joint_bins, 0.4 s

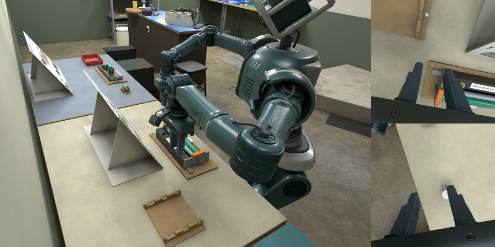R joints 96 38 -103 100 -87 80 111, 462 -155 91, -1 0 -100, 76 65 -1, 40. L joints 105 74 -98 129 -82 92 -85, 340 287 166, 0 -1 -100, 64 -77 1, 31. Torso joints 356. Base. Camera 239 926 657, 10 -84 -53, -99 -15 5

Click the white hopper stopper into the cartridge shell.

116 120 125 93 125 120 102 94 128 129 128 128 128 128 127 71 128 128 128 128
